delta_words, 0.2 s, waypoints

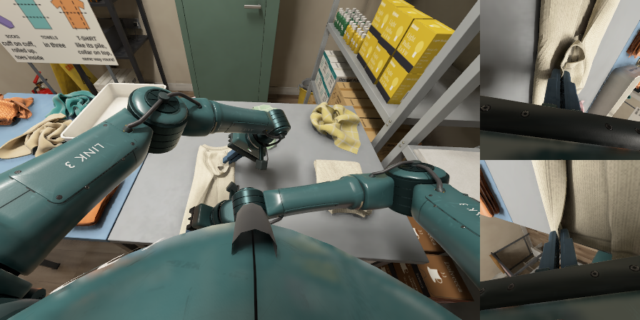R -121 502 168, -67 74 2, 74 67 0, 4. L -40 496 399, -64 77 4, -77 -64 1, 3. Base. Head 3 51. Camera 1351, 0 78 63, 100 0 0

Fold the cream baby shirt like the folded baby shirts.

R left 1 open 4 L right 0 open 15 B500500500
